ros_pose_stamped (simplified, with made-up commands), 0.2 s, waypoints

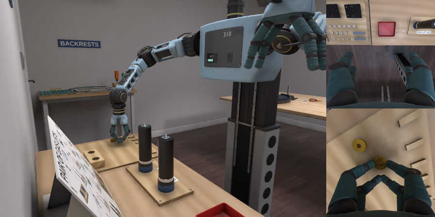R 411 -379 30, 0 0 -100, -91 42 0, 20, tips 19 -18 130, 19 18 130, -19 6 129, -19 -4 129. L 321 370 412, 0 0 -100, 0 -100 0, 112, tips 19 66 131, 19 -66 131, -19 -66 131, -19 66 131. Base. Camera 758 632 416, -50 -84 -21, -86 51 0
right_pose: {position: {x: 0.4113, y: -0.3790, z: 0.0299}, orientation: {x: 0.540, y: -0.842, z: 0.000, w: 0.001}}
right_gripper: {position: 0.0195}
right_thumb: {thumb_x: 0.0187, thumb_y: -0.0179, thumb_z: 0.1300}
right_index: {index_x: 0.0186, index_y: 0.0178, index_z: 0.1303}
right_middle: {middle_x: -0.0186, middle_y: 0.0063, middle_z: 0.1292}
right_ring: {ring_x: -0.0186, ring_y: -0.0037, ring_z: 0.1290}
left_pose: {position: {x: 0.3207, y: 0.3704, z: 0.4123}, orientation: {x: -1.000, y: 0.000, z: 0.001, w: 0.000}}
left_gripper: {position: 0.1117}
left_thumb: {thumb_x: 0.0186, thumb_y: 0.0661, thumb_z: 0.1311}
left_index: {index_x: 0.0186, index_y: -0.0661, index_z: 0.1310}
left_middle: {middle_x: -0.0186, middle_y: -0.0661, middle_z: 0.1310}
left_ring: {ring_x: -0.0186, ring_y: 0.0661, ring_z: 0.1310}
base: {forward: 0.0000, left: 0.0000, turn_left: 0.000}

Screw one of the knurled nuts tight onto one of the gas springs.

right_pose: {position: {x: 0.4095, y: -0.3571, z: 0.0463}, orientation: {x: 0.569, y: -0.823, z: -0.001, w: 0.002}}
right_gripper: {position: 0.0045}
right_thumb: {thumb_x: 0.0187, thumb_y: 0.0014, thumb_z: 0.1218}
right_index: {index_x: 0.0186, index_y: -0.0119, index_z: 0.1149}
right_middle: {middle_x: -0.0186, middle_y: -0.0194, middle_z: 0.1132}
right_ring: {ring_x: -0.0186, ring_y: 0.0211, ring_z: 0.1122}
left_pose: {position: {x: 0.3207, y: 0.3703, z: 0.4123}, orientation: {x: -1.000, y: 0.000, z: 0.001, w: -0.001}}
